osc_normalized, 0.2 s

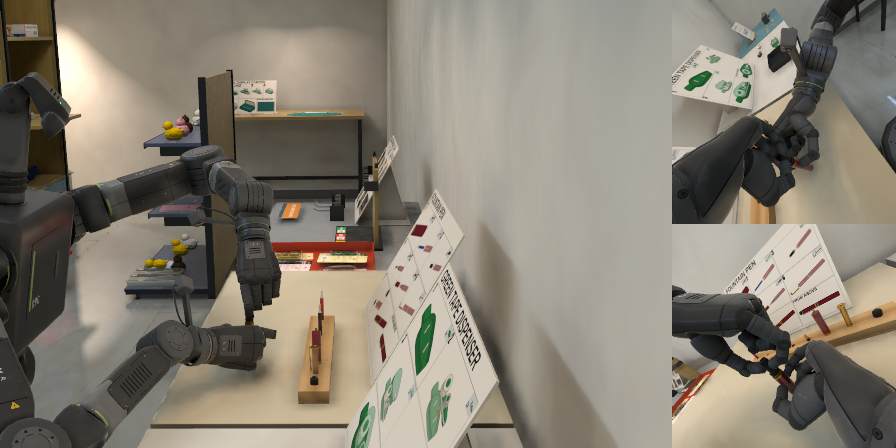R 472 27 50, 5 95 -29, 100 -7 -3, 3, tips 18 34 106, 19 58 106, 7 45 63, -10 43 56, -22 41 51. L 473 14 88, 0 1 -100, -19 98 1, 1, tips 18 -34 106, 19 -56 108, 6 -45 63, -10 -42 56, -22 -41 51. Base. Camera 673 -1421 582, -3 98 -22, 100 3 -1

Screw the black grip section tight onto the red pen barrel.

[0.000, 0.000, 0.000, 0.000, 0.000, 0.000, 1.00, 0.000, 0.000, 0.000, 0.000, 0.000, 0.000, 0.000, 0.000, 0.000, 0.000, 0.000, 0.000, 0.000, 0.000, 0.000, -0.005, -0.005, -0.001, -0.006, 0.003, -0.585, 1.00, 0.000, 0.000, 0.000, 0.000, 0.000, 0.000, 0.000, 0.000, 0.000, 0.000, 0.000, 0.000, 0.000, 0.000, 0.000, 0.000, 0.000, 0.000]
